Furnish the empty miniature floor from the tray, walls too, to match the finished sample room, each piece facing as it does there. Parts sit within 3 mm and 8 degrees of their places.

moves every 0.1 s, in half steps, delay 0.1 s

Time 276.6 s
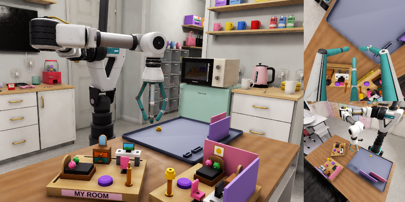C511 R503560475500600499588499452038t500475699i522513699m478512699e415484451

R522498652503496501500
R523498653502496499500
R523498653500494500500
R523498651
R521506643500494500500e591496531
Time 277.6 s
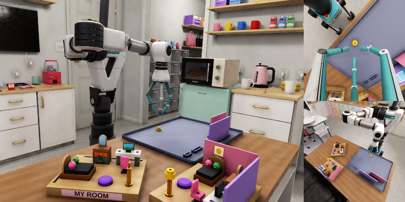C511 R511569524499600500590501457038t500475699i522513699m478513699e447486460

R499568512
R499556507
R500538504
R499524503
hold
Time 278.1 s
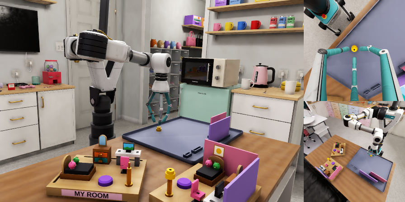C511 R512579525500600500590501457038t500475699i522513699m478513699e448493460

hold
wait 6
R501500502
hold
hold
hold
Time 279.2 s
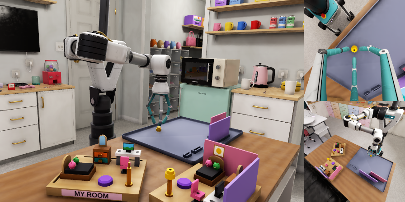C511 R512580525500600500590500457038t500475699i522513699m478513699e448494460

hold
R499506503
R499514503
R500528504e504512503
R502538504497502499500
R502536504
R501528502
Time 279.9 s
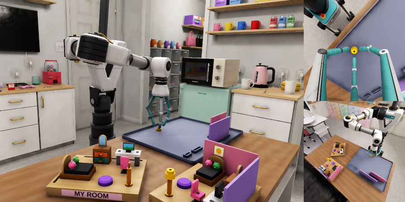C511 R512585525500600500590500457038t500475699i522513699m478513699e449496461

hold
hold
R499502503
hold
hold
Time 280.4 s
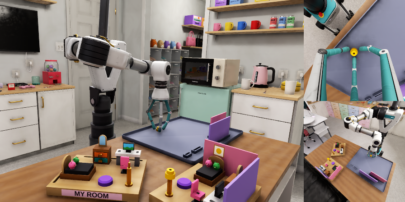C511 R512588525500600499590500457038t500475699i522513699m478513699e449497461

hold
Rt500501500i498499500m502499500
Rt500507500i493496500m507496500
Rt500500501i499499500m501499500
Rt500504499i493496498m507496498
Rt500501500i498499500m502499500
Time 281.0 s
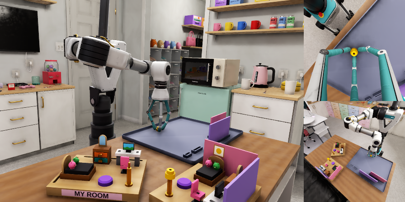C511 R512588525500600499590500457029t500477699i518510699m482510699e449497461

Rt500505500i497498500m503498500
Ri498499501m502499501
Rt500499500i500500501m500501500
Rt500503499i495497498m505497498
Rt500507497i489494496m510494496
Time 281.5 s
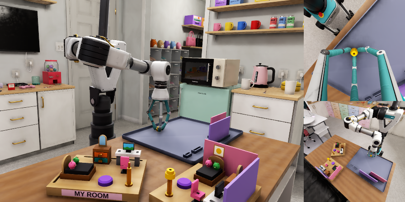C511 R512588525500600499590500457024t500480699i515509700m485509699e449497461

Ri490494496
R501492502t500508498m510495497
R500484500t500507499
R499464489
R495448473500498500500
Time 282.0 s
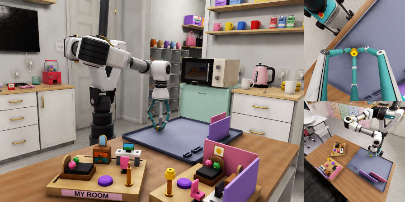C511 R512586524500600499590500457021t500482699i514508699m486508699e449496461

R489432445
R486422419
R481418397500498500500
R479418384500496500500e405452467
R477420376e403456470
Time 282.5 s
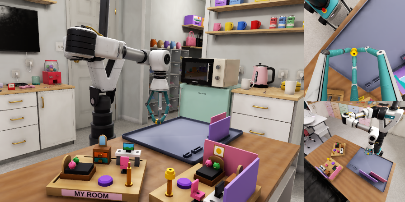C511 R509572509500600500591500458021t500482699i514508699m486508699e435488455

R479422375e408460476
R478436374498498501500
R478454374499498503500
R478472374499496503500
R478484374
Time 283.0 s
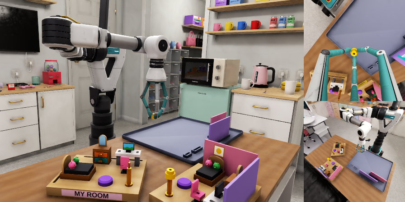C511 R505561483500600500592500460021t500482699i514508699m486508699e419483451

R478492374
R478496374500498500500e444506493
R478498374497496499500e452502496
R478498374
R478498374497496499500
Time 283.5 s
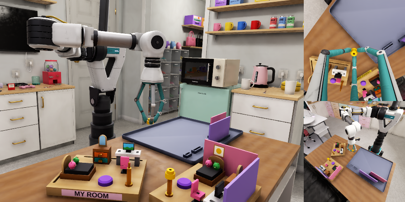C511 R500560458500600500592500462021t500482699i514508699m486508699e409484450

R478498374
R477498372
R478498374498498501500
R478498374498496501500
R478498374e504504500
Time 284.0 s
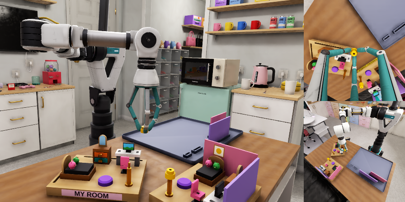C511 R496560433500600500593500464021t500482699i514508699m486508699e405486450

R478496374e512500501
R478496374497498499500e521500500
R478496374
R478498378498496501500
R478498387
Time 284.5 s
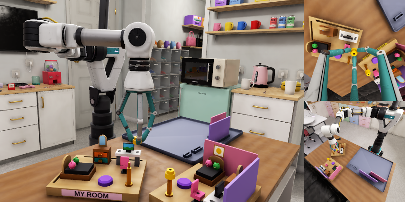C511 R492560407500600500594500465021t500482699i514508699m486508699e409486450

R481496401
R486496426497498499500
R491496453
R494498476
R497500490t500507497i492495497m510496497
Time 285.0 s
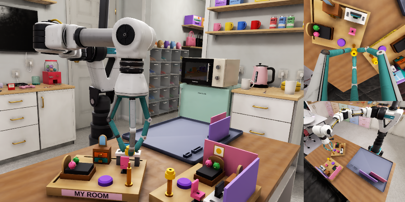C511 R489560393500600500594500467021t500482699i514508699m486508699e416487451

R499506498
R501514502
R500518504
R500518504
R500514504
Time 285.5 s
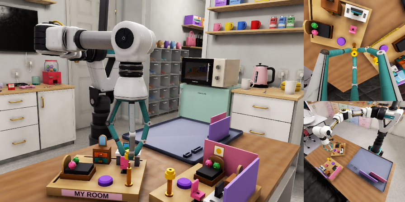C511 R489563392500600500594500467021t500482698i515508699m486509699e416489450

R499508503
hold
hold
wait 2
Rt500506499i490495497m510494497
hold
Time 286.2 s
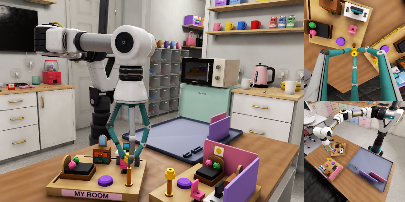C511 R489565392500600500594500467021t500482698i514509699m486509699e416489450

hold
hold
hold
R498496505
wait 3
R500498504
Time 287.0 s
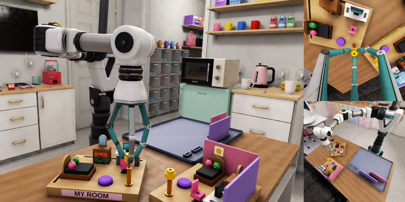C511 R489565392500600500594500467021t500482699i514509699m486509699e416489450

R498500505
R498502505
R498506505
R500510504
R500516504e512504501
R499516503
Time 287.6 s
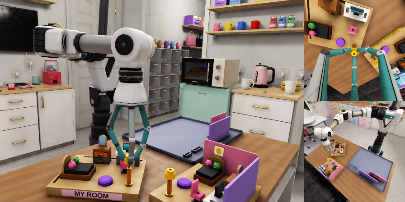C511 R489567392500600500594500467021t500482699i514509699m486509699e415490450

R499516503
R499514503
R500512504
R500508504
hold
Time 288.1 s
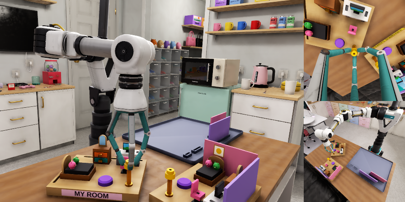C511 R489570392500600500594500467021t500482699i514509699m486509699e416490450

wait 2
Ri492495497
Rt500505498i494496498m508496497
Rt500502499i498499499m503499499
Rt500499500i500501500m499500500
Rt500499500i501501500m499501500
Rt500498500i501501500m498501500
Rt500497500i502501500m498501500
Rt500497500i503501500m498501500
